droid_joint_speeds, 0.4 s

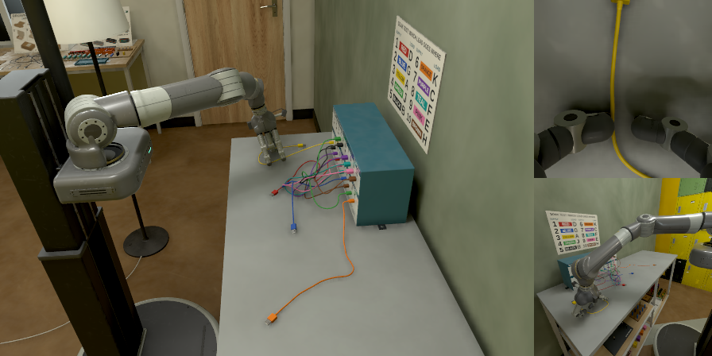R joints -22 87 62 66 111 -78 19, 547 532 7, 25 -2 -97, 7 -100 4, 14, tips 0 -20 158, 30 119 161, 0 17 160, -30 119 162. Torso joints 890. Base. Camera 509 -1015 893, 0 83 -55, 100 -4 -5

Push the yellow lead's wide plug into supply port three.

[0.00, 0.00, 0.00, 0.00, 0.00, 0.00, 0.00, 0.85, 0.000, 0.003, 0.000, 0.000, 0.009, -0.007, 0.000, -0.003, 0.000, 0.000, 0.015, -0.014, 0.000, 0.000, 0.000, 0.000]
